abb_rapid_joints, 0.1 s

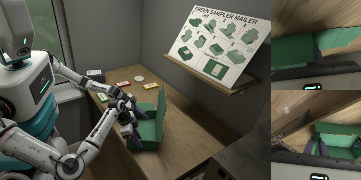R joints 63 19 -69 91 41 -92 70, 569 -75 44, 42 -4 -90, 13 99 2, 23. L joints 33 27 -44 100 12 -68 41, 620 146 20, 74 -9 -67, 12 99 0, 3. Torso joints 382. Base. Camera 506 -677 775, 4 83 -56, 100 -4 2
T_ROB_R: MoveAbsJ [63.2,19.4,-69.1,91.5,41.2,-91.6,70.1], vmax, fine, tool0;
T_ROB_R: g_MoveTo 22.8;
T_ROB_L: MoveAbsJ [33.4,27.1,-44.4,100.4,12.4,-67.7,41.2], vmax, fine, tool0;
T_ROB_L: g_MoveTo 2.6;
Set_torso [381.8];
Set_base [0.0,0.0,0.0];

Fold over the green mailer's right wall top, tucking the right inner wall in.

T_ROB_R: MoveAbsJ [60.6,21.0,-74.2,94.4,26.7,-86.4,75.7], vmax, fine, tool0;
T_ROB_R: g_MoveTo 15.4;
T_ROB_L: MoveAbsJ [33.5,27.5,-44.3,100.5,13.6,-67.1,40.3], vmax, fine, tool0;
T_ROB_L: g_MoveTo 0.0;
Set_torso [381.0];
Set_base [0.1,-0.1,0.0];
